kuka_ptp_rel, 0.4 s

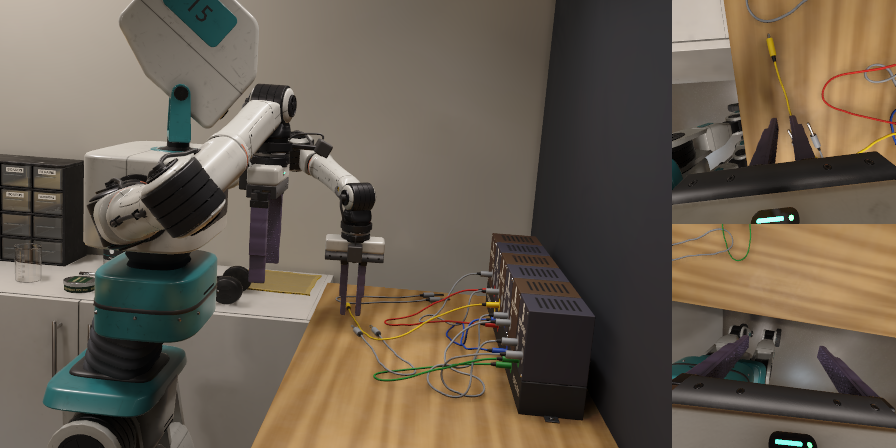R joints 113 57 -71 129 -54 110 -100, 280 -220 244, 0 0 -100, 0 -100 0, 128. L joints 109 57 -116 117 -87 81 -28, 399 272 40, -1 7 -100, 100 7 0, 22. Torso joints 387. Base. Camera 486 -1492 552, -7 98 -18, 99 9 6

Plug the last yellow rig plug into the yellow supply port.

L: PTP_REL {A1 5.78, A2 4.38, A3 -0.95, A4 -0.18, A5 1.68, A6 6.48, A7 -5.08}
